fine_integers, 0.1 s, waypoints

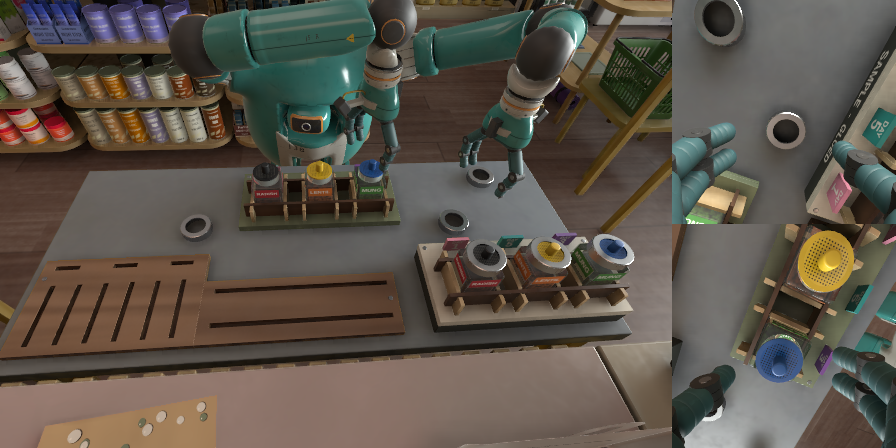R 405 99 161, -3 -2 -100, -89 -45 3, 78, tips 0 -48 145, 12 47 147, -12 47 147. L 461 323 135, 0 -1 -100, 95 32 0, 77, tips 0 48 145, 12 -47 147, -12 -47 147. Base. Camera 941 -35 595, -63 9 -77, 10 99 4
40478,9934,16070,26466,-16354,-256,7791,0,-4819,14538,1152,4655,14671,-1151,4710,14653,46061,32277,13480,18323,25473,-80,7726,0,4781,14515,1152,-4656,14662,-1151,-4654,14657,0,0,0

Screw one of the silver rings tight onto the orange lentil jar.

41612,2750,17803,26469,-16334,-256,7811,0,-4779,14511,1151,4642,14658,-1152,4663,14656,47352,29709,7755,18319,25470,-78,7792,0,4864,14509,1151,-4770,14652,-1151,-4769,14647,-19,3,-1
